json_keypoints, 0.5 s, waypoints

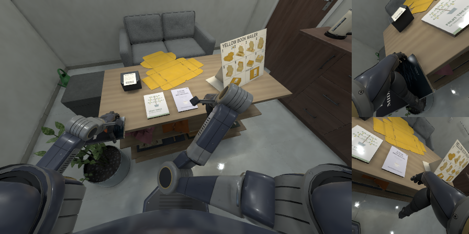R 445 -144 113, 0 0 -100, 100 0 0, 96, tips 15 -12 123, 21 106 124, 4 106 125, -13 107 122, -28 104 102. L 416 317 7, 0 0 -100, -98 -19 0, 96, tips 16 29 113, 21 -125 112, 4 -123 114, -12 -123 111, -29 -115 95. Base. Head 0 54. Camera 105 2 553, 58 0 -81, 0 -100 0
{"right": {"points": [445.4, -144.0, 232.6, 387.0, -144.2, 112.8, 503.0, -144.2, 112.5], "thumb": [14.9, -12.0, 123.1], "index": [21.1, 105.6, 124.2], "middle": [3.9, 106.3, 125.3], "ring": [-12.6, 106.7, 121.6], "little": [-28.2, 104.3, 102.2]}, "left": {"points": [416.1, 317.2, 126.8, 359.2, 306.5, 6.8, 473.2, 328.1, 6.9], "thumb": [16.4, 29.1, 113.3], "index": [21.4, -124.7, 112.0], "middle": [4.3, -123.2, 114.1], "ring": [-12.5, -123.2, 110.9], "little": [-28.7, -114.7, 94.5]}, "base": [0.0, 0.0, 0.000], "head": [0.000, 0.951]}

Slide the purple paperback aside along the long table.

{"right": {"points": [445.7, -144.0, 232.3, 387.4, -144.1, 112.4, 503.4, -144.1, 112.1]}, "left": {"points": [423.8, 312.5, 189.7, 366.0, 310.5, 69.6, 481.9, 314.2, 69.8], "thumb": [15.9, 35.7, 106.9], "index": [21.4, -128.7, 108.0], "middle": [4.3, -128.0, 109.8], "ring": [-12.4, -128.7, 105.9], "little": [-30.2, -124.1, 84.3]}}
